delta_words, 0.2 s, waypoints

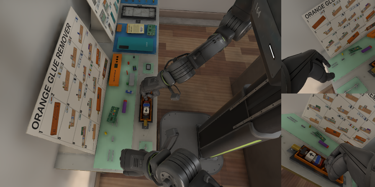R 42 651 307, -1 99 -12, -99 0 15, 0, tips 18 37 67, 14 44 106, 5 37 62, -8 34 56, -19 32 50. L -9 559 78, 1 98 21, 100 1 -6, 9, tips 12 -24 105, 13 -55 105, 6 -36 62, -8 -34 55, -18 -32 50. Base. Camera 687, 2 89 45, 100 -2 0

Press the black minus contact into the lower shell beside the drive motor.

R left 1 up 6 away 1t500500500i500499500m500500501r500500501l500500500 L right 0 open 1t500500500i500501500m500500500r500500500l500500500 B500500500
